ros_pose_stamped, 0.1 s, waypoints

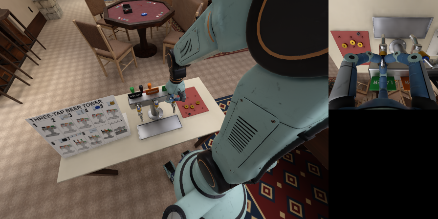R 333 -51 246, 1 0 -100, 66 75 0, 10, tips 0 -13 133, 11 6 132, -12 7 132. Base. Camera 33 176 741, 46 -26 -85, -49 -87 0
pose: {position: {x: 0.3326, y: -0.0514, z: 0.2462}, orientation: {x: 0.355, y: 0.935, z: 0.001, w: 0.004}}
gripper: {position: 0.0099}
thumb: {thumb_x: 0.0000, thumb_y: -0.0130, thumb_z: 0.1325}
index: {index_x: 0.0110, index_y: 0.0056, index_z: 0.1323}
middle: {middle_x: -0.0119, middle_y: 0.0066, middle_z: 0.1323}
base: {forward: 0.0000, left: 0.0000, turn_left: 0.000}

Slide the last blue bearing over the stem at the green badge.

pose: {position: {x: 0.3326, y: -0.0515, z: 0.2439}, orientation: {x: 0.355, y: 0.935, z: 0.000, w: -0.001}}
gripper: {position: 0.0000}
thumb: {thumb_x: 0.0000, thumb_y: -0.0101, thumb_z: 0.1304}
index: {index_x: 0.0077, index_y: 0.0030, index_z: 0.1302}
middle: {middle_x: -0.0076, middle_y: 0.0045, middle_z: 0.1294}
